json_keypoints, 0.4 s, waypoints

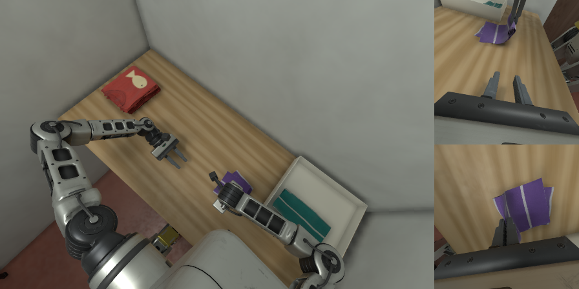R 336 32 859, 6 0 -100, 100 -1 6, 4. L 330 268 836, 0 -87 -50, -100 0 0, 30. Base. Camera 224 61 1653, 31 16 -94, 63 -77 8
{"right": {"points": [327.9, 32.4, 979.2, 323.7, 32.6, 858.6, 347.3, 32.3, 860.1]}, "left": {"points": [330.2, 372.2, 895.6, 305.4, 268.1, 835.8, 355.5, 268.1, 836.0]}, "base": [0.0, 0.0, 0.000]}

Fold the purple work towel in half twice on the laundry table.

{"right": {"points": [303.9, 32.6, 956.2, 301.4, 32.8, 835.9, 321.4, 32.6, 837.1]}, "left": {"points": [330.2, 372.2, 896.2, 305.5, 268.2, 836.3, 355.6, 268.3, 836.3]}, "base": [-0.3, 0.0, 0.000]}
